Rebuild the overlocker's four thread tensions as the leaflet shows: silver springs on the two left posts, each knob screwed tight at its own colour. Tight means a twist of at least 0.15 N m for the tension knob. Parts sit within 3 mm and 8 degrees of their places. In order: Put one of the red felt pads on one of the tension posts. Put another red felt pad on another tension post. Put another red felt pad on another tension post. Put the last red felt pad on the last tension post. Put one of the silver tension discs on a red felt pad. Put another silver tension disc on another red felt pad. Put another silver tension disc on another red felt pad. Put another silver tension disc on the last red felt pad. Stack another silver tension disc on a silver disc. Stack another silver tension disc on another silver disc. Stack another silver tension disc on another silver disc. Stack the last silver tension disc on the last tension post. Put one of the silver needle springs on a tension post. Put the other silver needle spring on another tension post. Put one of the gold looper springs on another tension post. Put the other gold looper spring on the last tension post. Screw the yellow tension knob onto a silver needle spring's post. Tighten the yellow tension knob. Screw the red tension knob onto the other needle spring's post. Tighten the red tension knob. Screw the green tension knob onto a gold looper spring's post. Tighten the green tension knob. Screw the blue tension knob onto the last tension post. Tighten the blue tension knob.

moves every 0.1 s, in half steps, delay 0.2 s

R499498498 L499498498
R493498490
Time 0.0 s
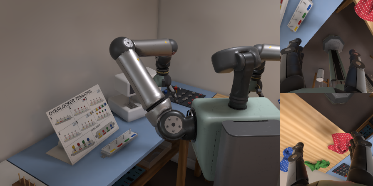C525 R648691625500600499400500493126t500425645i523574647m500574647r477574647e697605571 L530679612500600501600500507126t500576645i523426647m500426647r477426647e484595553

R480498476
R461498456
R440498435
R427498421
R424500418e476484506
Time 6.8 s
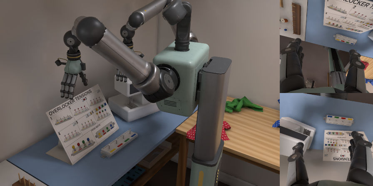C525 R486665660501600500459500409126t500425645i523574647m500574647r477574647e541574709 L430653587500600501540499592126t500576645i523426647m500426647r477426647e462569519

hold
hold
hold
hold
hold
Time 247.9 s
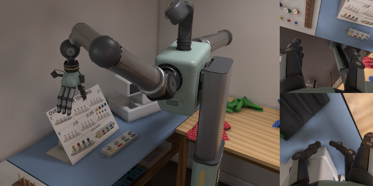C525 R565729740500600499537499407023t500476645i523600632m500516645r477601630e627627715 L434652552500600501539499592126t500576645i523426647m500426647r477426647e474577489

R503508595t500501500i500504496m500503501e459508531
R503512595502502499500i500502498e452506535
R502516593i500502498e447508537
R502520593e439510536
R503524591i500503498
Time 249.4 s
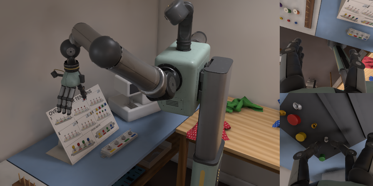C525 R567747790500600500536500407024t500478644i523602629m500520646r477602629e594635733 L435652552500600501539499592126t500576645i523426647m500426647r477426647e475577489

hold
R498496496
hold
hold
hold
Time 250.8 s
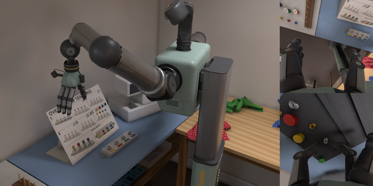C525 R567751790501600500536499407024t500478644i523602629m500520646r477602629e592636733 L434652552500600501539499592126t500576645i523426647m500426647r477426647e475577489

hold
hold
hold
Rt500502500m500497500
R501498497t500504500m500495500
hold
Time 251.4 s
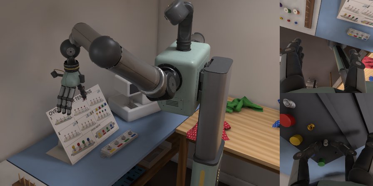C525 R567753790500600500536500407024t500478644i523602629m500520646r477602629e591637733 L434652552500600501539500592126t500576645i523426647m500426647r477426647e475577489

Rt500504500m500495500
Rt500504500m500495500
Rt500504500m500495500
Rt500504500m500495500
Rt500501500m500498500
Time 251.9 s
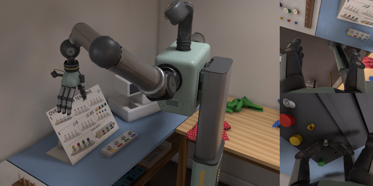C525 R567753790500600500536500407012t500483644i523602629m500513647r477602629e591637733 L434652552500600501539500592126t500576645i523426647m500426647r477426647e475577489

Rt500502499i500498502m500495498r500499502
Ri500496504m500494497r500495504
R501496497t500504499i500494505m500493497r500494505
R501492497i500494505m500494498r500494505
R501480497i500495504
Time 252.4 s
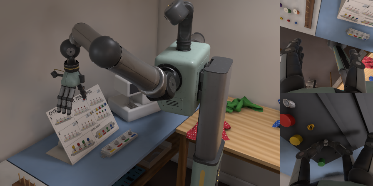C525 R567753790500600500536500407009t500484645i523601630m500511647r477602630e591637733 L434652552500600501539500592126t500576645i523426647m500426647r477426647e475577489

R501464497i500494504r500501499
R501442487
R500418467500502500500
R501418438i500497502
R500440403
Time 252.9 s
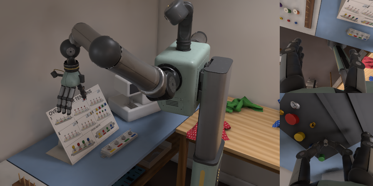C525 R567746789500600500536500407008t500485645i523592637m500511647r477592638e596634732 L434652552500600501539500592126t500576645i523426647m500426647r477426647e475577489

R499460382e582490459
R499468376e574496456
R497478376e560496458
R497486372e551492462
R491492373e539496469
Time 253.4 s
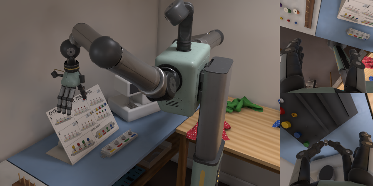C525 R567731764500600501535501406008t500485645i523589639m500511647r477591638e618629721 L435652552500600501539499592126t500576645i523426647m500426647r477426647e475577489

R481496375e520498482
R464500380e501504502
R444500389
R427500401
R414500407
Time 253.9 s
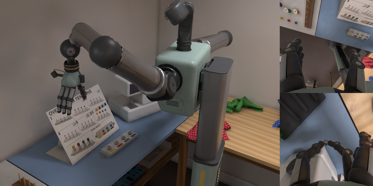C525 R562729730501600501535501406008t500485645i523589639m500511647r477591638e627628715 L435652552500600501539499592126t500576645i523426647m500426647r477426647e475577490

R409498414
R408498417498500501500
R407498415
R409498414
R414498411498500501500e337514523
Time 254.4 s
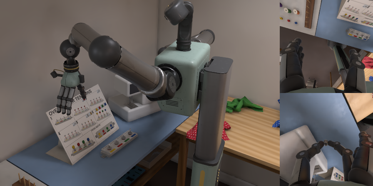C525 R539729705501600500535500406008t500485645i523589639m500511647r477591638e601631730 L434653552500600501539500592126t500576645i523426647m500426647r477426647e475577490

R417500404e323500507
R420498400e315478489
R424498398e317468468
R425498398e329478447
R428498399e349488437
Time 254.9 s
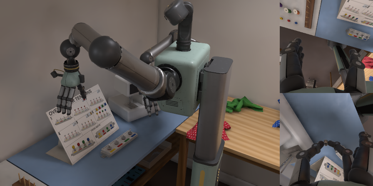C525 R515729680500600500535500406008t500485645i523589639m500511647r477591638e555632735 L434652552500600501539500592126t500576645i523426647m500426647r477426647e475577489

R428500399e358480419
R428504399e375482412
R428504399
R428506399
R429506400
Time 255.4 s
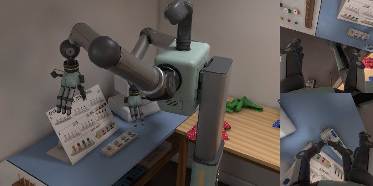C525 R494730653501600500535500406008t500485645i523589639m500511647r477591638e513626715 L434653551500600501539500592126t500576645i523426647m500426647r477426647e475577489

R430508402
R432506403e440510402
R437506410
R447510427 L504498500
R459518444
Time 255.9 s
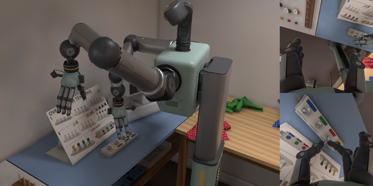C525 R474732625501600500535500406008t500485645i523589639m500511647r477591638e492630688 L434653551500600501539499592126t500576645i523426647m500426647r477426647e475577489

R475520463
R489520485
R499516498
hold
hold
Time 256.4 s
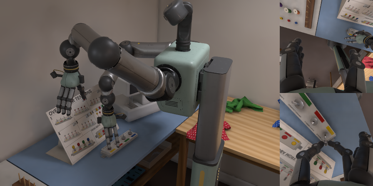C525 R464737611501600500535500406008t500485645i523589639m500511647r477591638e486634674 L434653551500600501539499592126t500576645i523426647m500426647r477426647e475577489

hold
hold
hold
R503500503
R504500505
hold
